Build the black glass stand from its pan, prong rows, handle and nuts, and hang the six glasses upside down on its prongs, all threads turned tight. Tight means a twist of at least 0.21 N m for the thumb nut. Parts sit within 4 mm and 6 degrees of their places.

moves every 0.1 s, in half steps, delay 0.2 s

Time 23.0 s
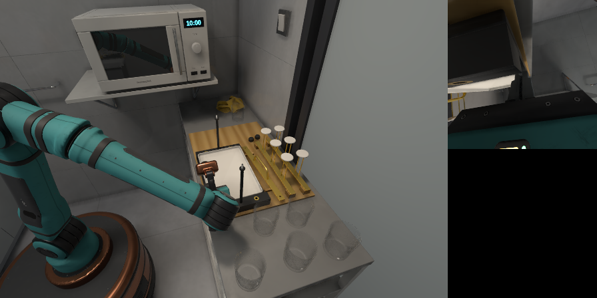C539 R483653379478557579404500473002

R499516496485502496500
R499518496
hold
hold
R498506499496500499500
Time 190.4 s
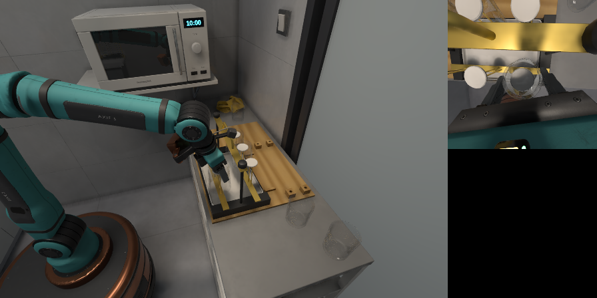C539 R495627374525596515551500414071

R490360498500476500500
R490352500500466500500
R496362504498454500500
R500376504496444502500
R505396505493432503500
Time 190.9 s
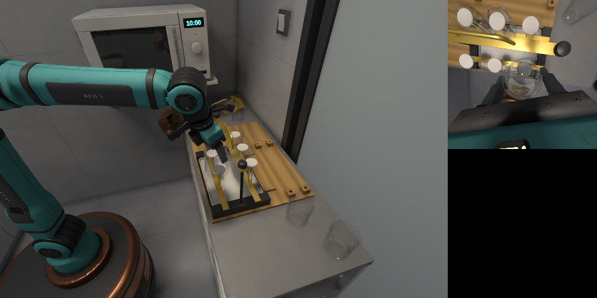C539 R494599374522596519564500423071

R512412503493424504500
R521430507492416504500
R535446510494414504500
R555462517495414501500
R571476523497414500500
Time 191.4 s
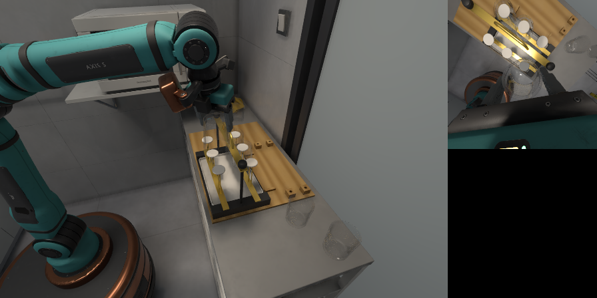C539 R496578375507597522595500470071

R583492527500414500500
R586504527500414500500
R582518523500414500500
R569530518499412498500
R552546513500412498500
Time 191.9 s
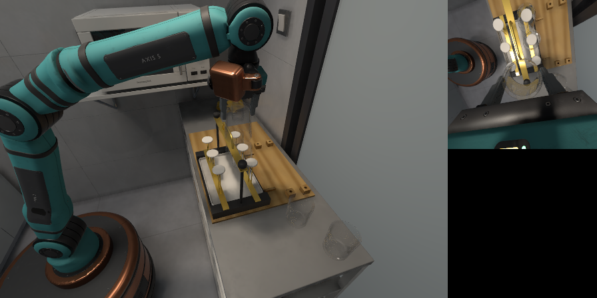C539 R512575379493598520595501530071

R539562507500414496500
R524578503500418500500
R512588502503424507500
R500586500505438512500
R492574498506458514500
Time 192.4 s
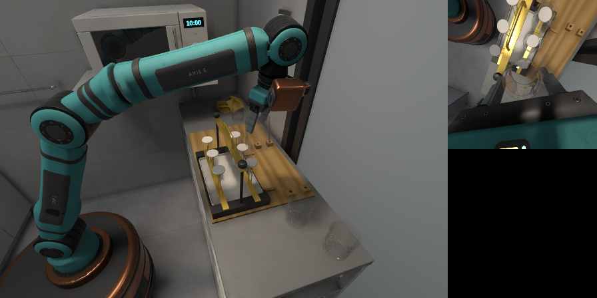C539 R525587382483598511555500584071

R489544498503478509500
R491516498
hold
R497496500500500500500
R497496500
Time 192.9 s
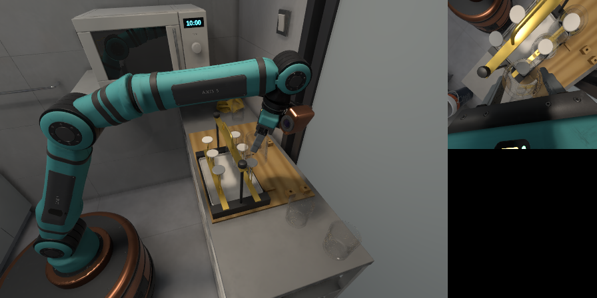C539 R524602382472596507526501597071

hold
hold
R496506501
R496520501
R494548500499502499500
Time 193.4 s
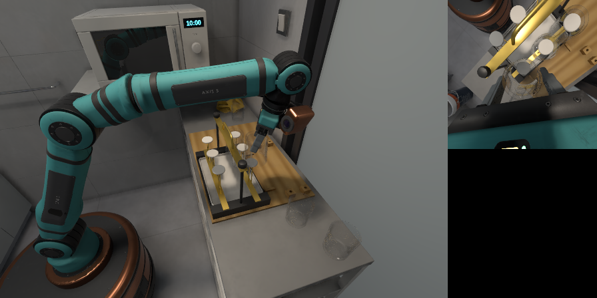C539 R524602381472596507526501597071

R493572499499504499500
R487584499
R486584500
R487568502
R489554503
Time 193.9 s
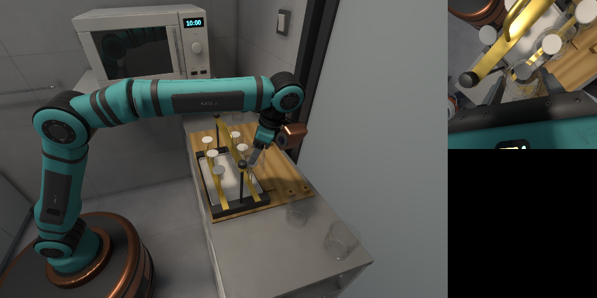C539 R523616381472596507528501596071

R493532502
R496518501500500500510
R499506501500500500509
hold
hold
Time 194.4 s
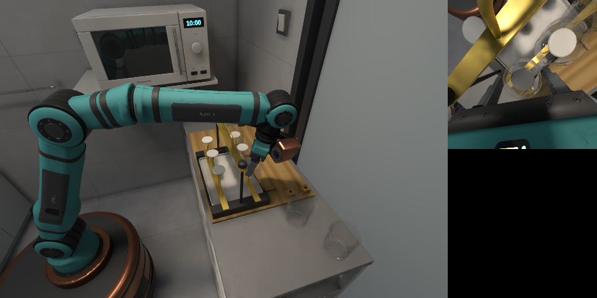C539 R521627382472596507528501596081

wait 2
R500488500
R501476499
R508450497499502499500
R515424496499502496500
R520394497498500493500
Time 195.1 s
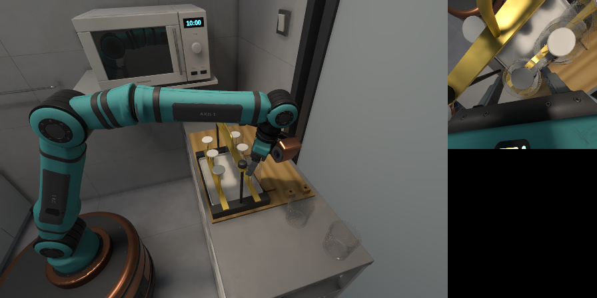C539 R522626382472596507528501596080

R520378499500498492500
R514376518508490485500
R506388539520478480504
R497412575535462473500
R487434601549450468505
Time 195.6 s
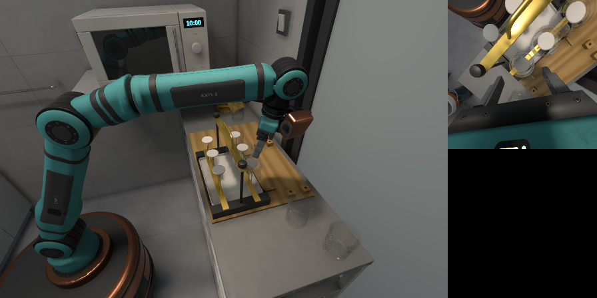C539 R527601382479597508525497597080

R483448621555444463500
R481450628559444460503
R479452631557446456500
R480452628557450453503
R479456628555456451500
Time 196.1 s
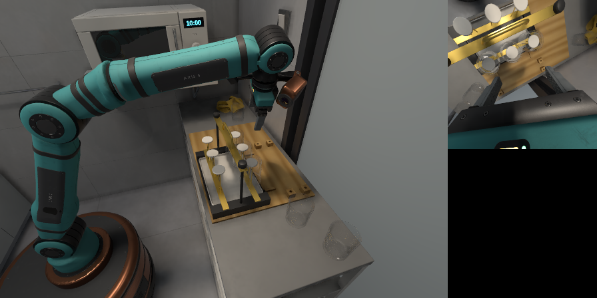C539 R525588403494593535487464592091

R476460630553460451500
R477472631552466450500
R477486631550472449503
R476504633547480449500
R474520635544486448500
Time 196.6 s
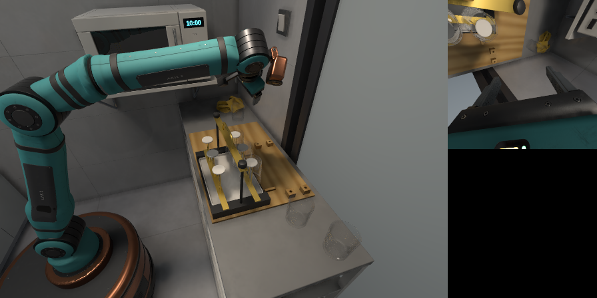C539 R520579432506571570441446560094

R475538637539492447500
R473552636534498448500
R474564634525506450500
R474568633518512451500
R476572632508518453500
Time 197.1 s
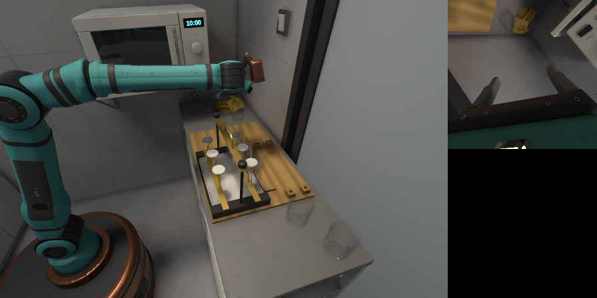C539 R516584462519540590416460536097

R477576630501520456500
R478584621496520462500
R482594606491516469500
R490612579491512480500
R497626553492508488500
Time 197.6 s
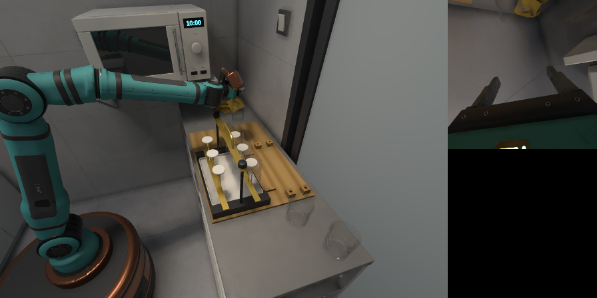C539 R511600492541523588411489544097

R504622530
R504608518
R505574507
R501542504
R500514500
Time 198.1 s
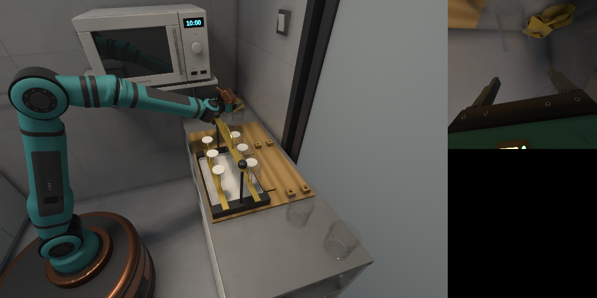C539 R511629505549523584413500550097

hold
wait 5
R499498498
hold
hold
R501500504
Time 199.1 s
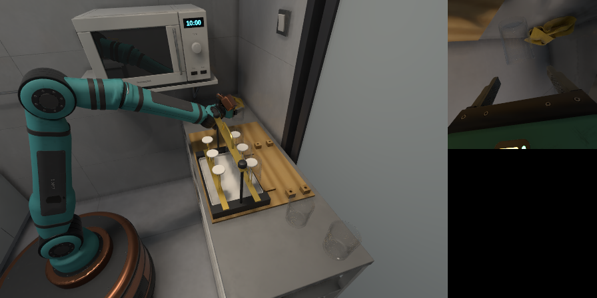C539 R511633505548523584413500550097

R507506513
R517518530
R526530544
R531534552
R531534552
R526526544502500499500
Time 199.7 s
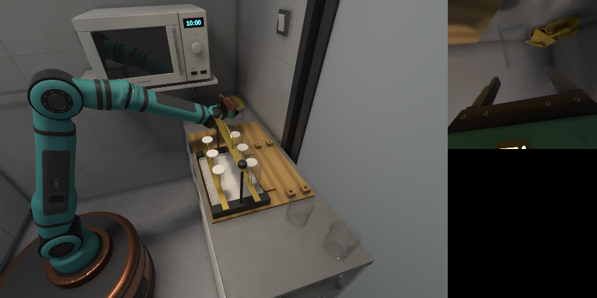C539 R514636509548523584413500550097

R520520533
R511510519
R506502511
R501498502
hold
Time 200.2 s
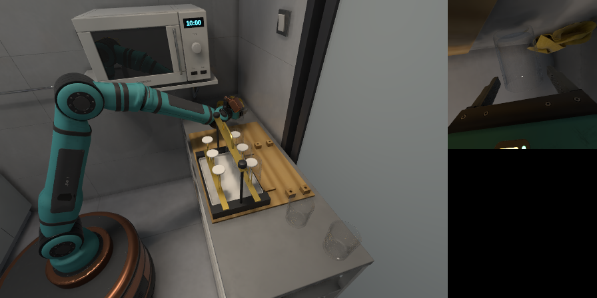C539 R520643519548523585413500550097

R497498499500500500460
R498498501500500500460
R498498501500500500460
R500498500500500500460
R500498500500500500490
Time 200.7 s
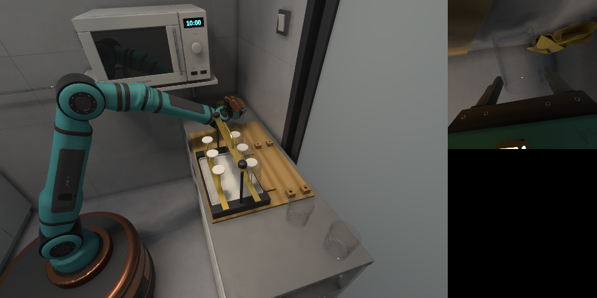C539 R520643519548523585413500550078

R500498500500500500490
R499498498500500500490
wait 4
R495486493
R490472484
R475446464504502505500
R456430448510504511500
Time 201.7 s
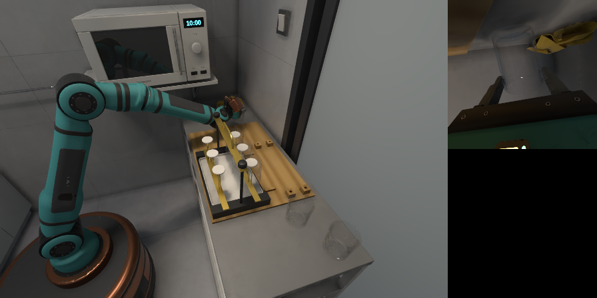C539 R520642519548523584413500550078

R432444433521508529500
R412476426534512547500
R397502422543516559500
R394510419547520564500
R397506419550520565500
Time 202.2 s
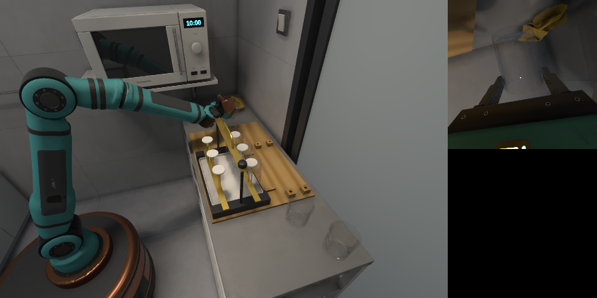C539 R507633506549520585419475553078

R403500418552520566500
R414492419551520565500
R420484420551518565500
R430474420553518563500
R436466421556518563500
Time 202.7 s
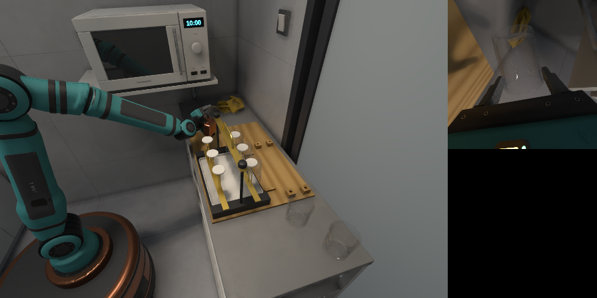C539 R483633486554512583458418539078

R441460421558518562500
R443458420558516560500
R447458418559514559500
R450458418560512558500
R454458416562512555500
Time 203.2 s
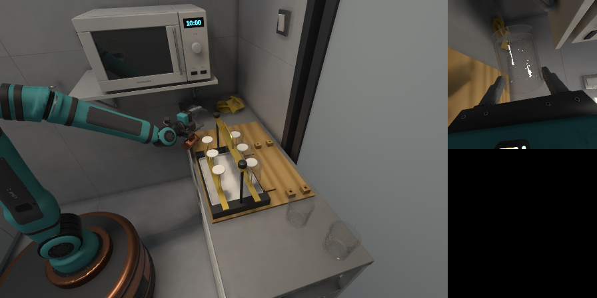C539 R471626470561504579502400504078

R458460415564510553500
R471464410566510550500
R484468405568510550500
R500474400569510549500
R509478396570508548500
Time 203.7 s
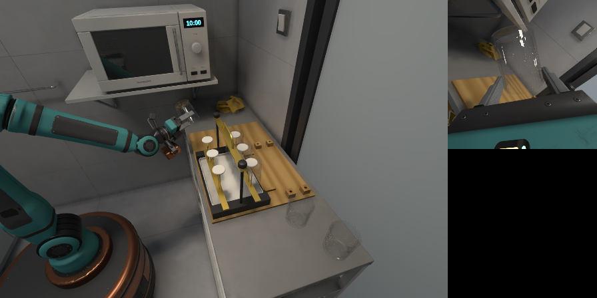C539 R462618450568493573541420455078

R518480390572506544500
R525482391571506542500
R535486401564504537500
R544490417554504530500
R558500443538502518500
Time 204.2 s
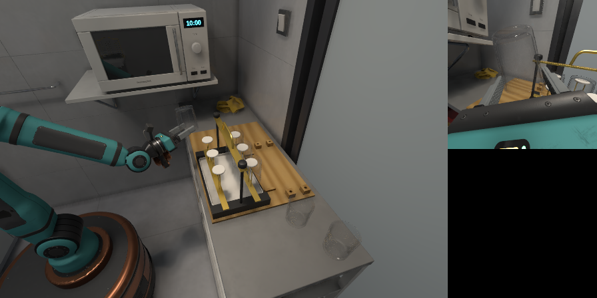C539 R465614426576482562558474422078

R568504468522502509500
R569510487510500503500
R560508496
R540504499
R522500500
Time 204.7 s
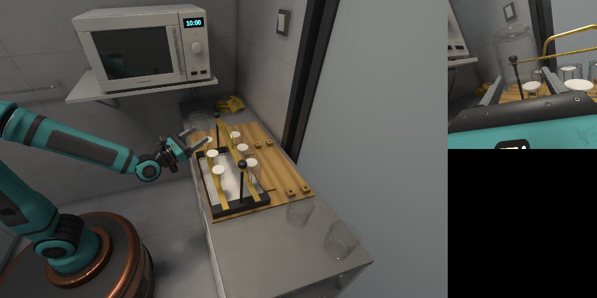C539 R479615417579478557558499419078

hold
hold
hold
R499498502
hold
hold
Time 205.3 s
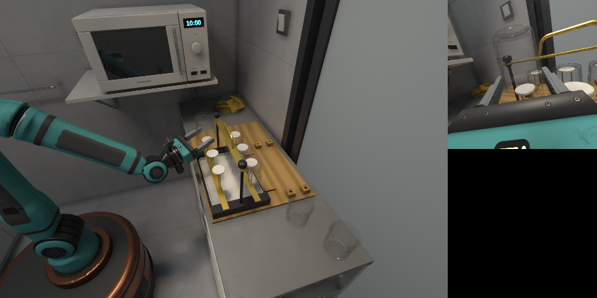C539 R483616417579477557558499419078

R498496499
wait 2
R496508498
R496522498
R496552498
R496576498500498500500
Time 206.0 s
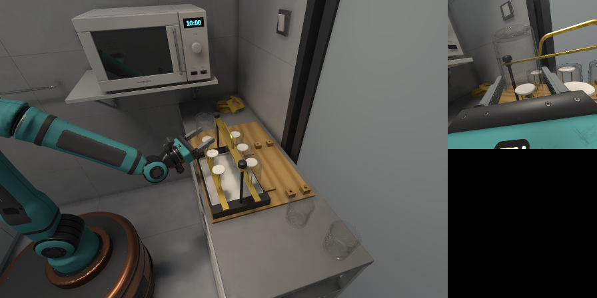C539 R483616417579477557558499419078

R497588501500494500500
R501582503500490500500
R503566504500490500500
R501550503500492500500
R499530502
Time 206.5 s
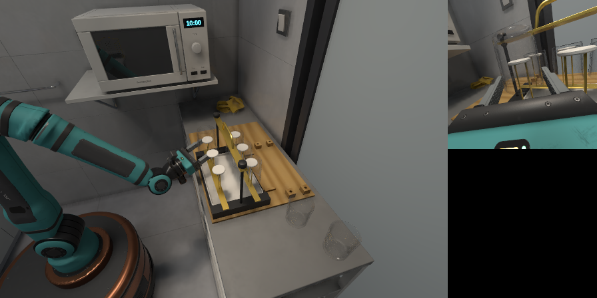C539 R483632417577477559561499421078

R499516502500498500510
R497504501500500500507
hold
hold
R500498500
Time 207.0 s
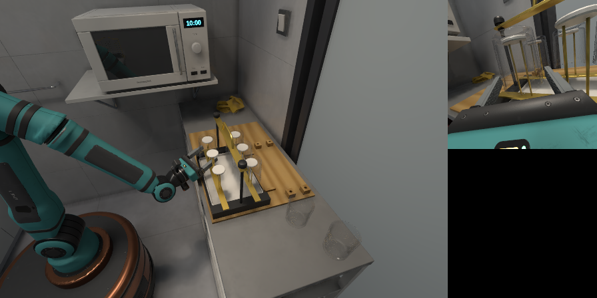C539 R484639417575478562564499423087

hold
hold
hold
R488496493
R476492482
R451484461
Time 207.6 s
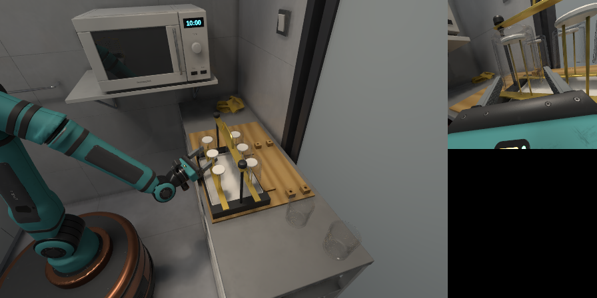C539 R484640417575478562563499423085

R436472442497500498500
R450452429484502487500
R479436424468508475504
R512420422450512462500
R529408417440516456503
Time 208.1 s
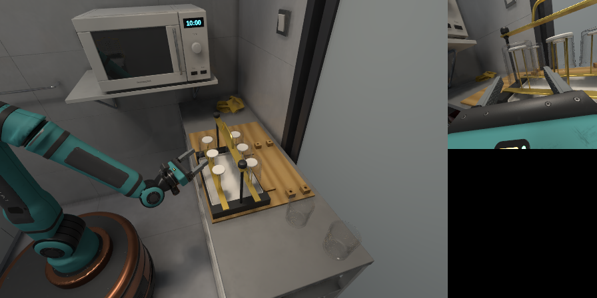C539 R474635408575478562563496423085

R538404415432518454500
R541402415430518454500
R542402415427518454500
R543404416427518455505
R544408417425518457500
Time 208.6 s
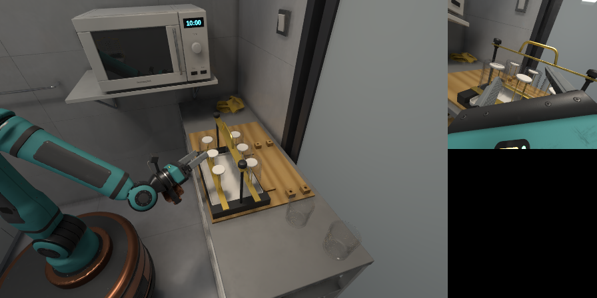C539 R480616389575483564545443431091

R547414418423518457500
R551426424423518457500
R557442428423516459500
R565462435423514461500
R572480441423512460503
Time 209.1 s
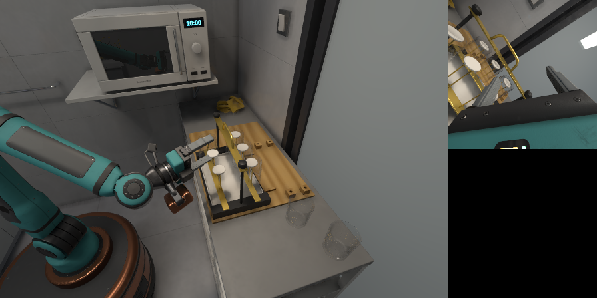C539 R491597371579494561511404476096

R579500449424510462500
R583514454424508461500
R587524458423508462500
R586530460422506464500
R586530460421502465500
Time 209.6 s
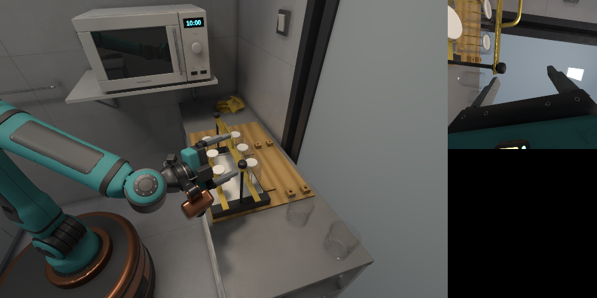C539 R508593357584505555482408536099

R588530461421500465500
R589532460420500466500
R585536462422498467500
R579546467429498471500
R568564474441496475500
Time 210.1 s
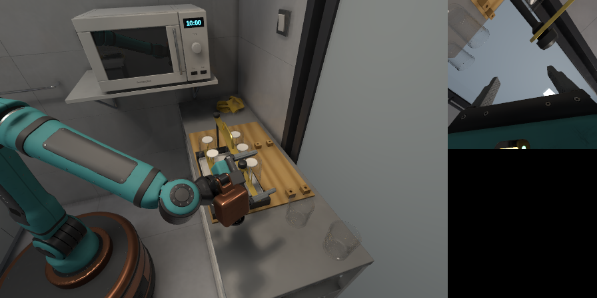C539 R529601348587513548462454581099

R552590487459498484500
R537612498476498489500
R524614505
R514602508497500498500
R507570508
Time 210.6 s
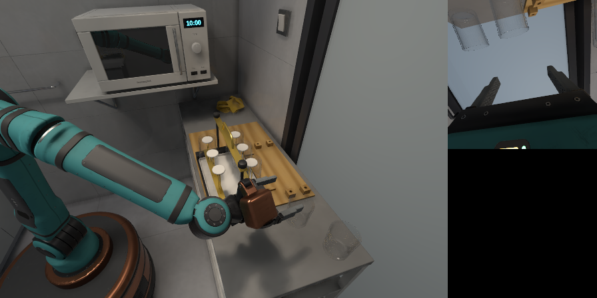C539 R543618343588517543456498590099

R502538504
R500514503
hold
hold
hold
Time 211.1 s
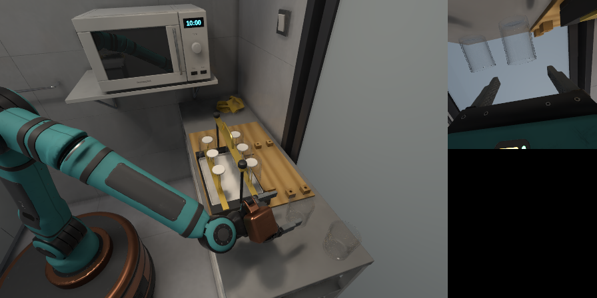C539 R546634344589517543456500590099

hold
hold
hold
R496496502
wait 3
R503500502
R511504508500500500497
R530516517
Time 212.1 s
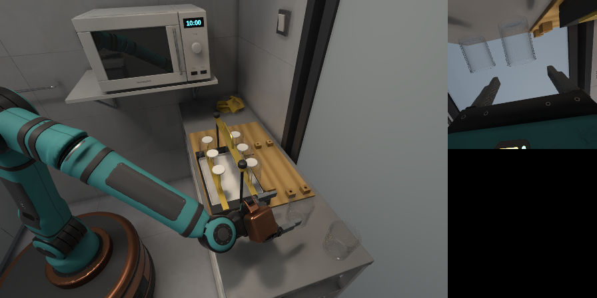C539 R546634345589517543456500590099

R544526525
R553534529498502499500
R552534528
R542526523
R532518518
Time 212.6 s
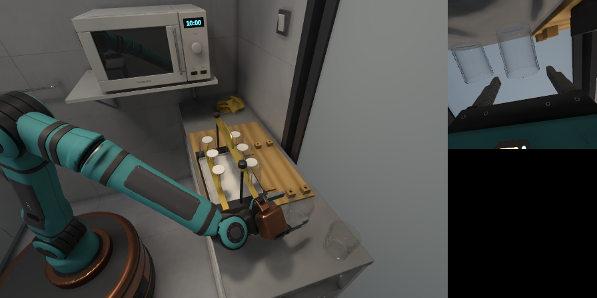C539 R556640350589517543457500590096

R517510510
R508502506
R503498502
hold
hold
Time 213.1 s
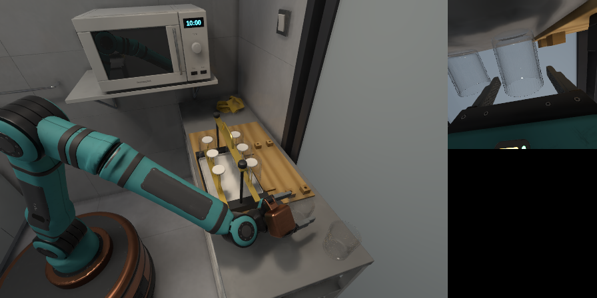C539 R561643352589517542457500590096

R497496500500500500460
R497496500500500500460
R497496500500500500460
R499496502500500500490
R499496502500500500490
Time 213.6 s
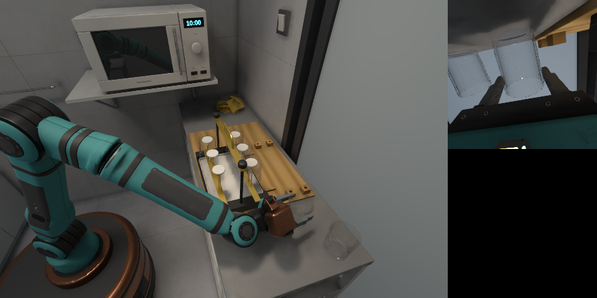C539 R561644352589518542457500590078

R499496502500500500490
hold
R497496500
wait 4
R494482501
R488464499
R475430494504500501500
R457404489512500504500
R425400478529502511500
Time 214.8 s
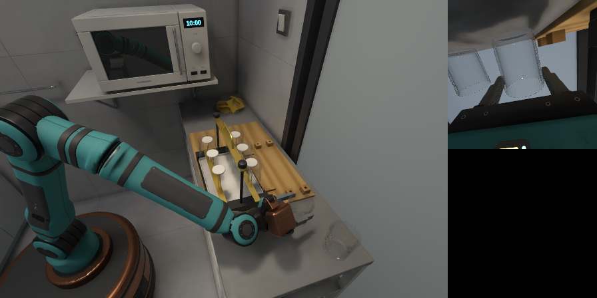C539 R560640352589518542457500590078

R395408468549504518500
R375422461561506522500
R367428459565506526500
R364430459567506527500
R364430459569504528500
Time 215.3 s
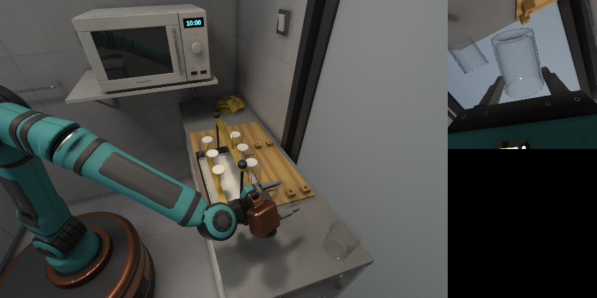C539 R543622347588515545460472587078

R367434464566504529500
R374438469566504528500
R386448484568504529500
R398458499570504530500
R417472518572502530500
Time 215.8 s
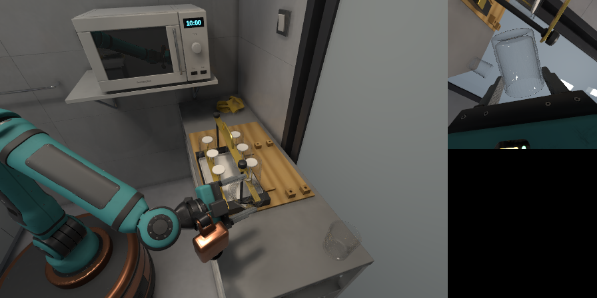C539 R511606337587509548477421557078

R432482536574502530500
R448494555578498531500
R459502569579498532500
R467510576578494533500
R468512581578494533500
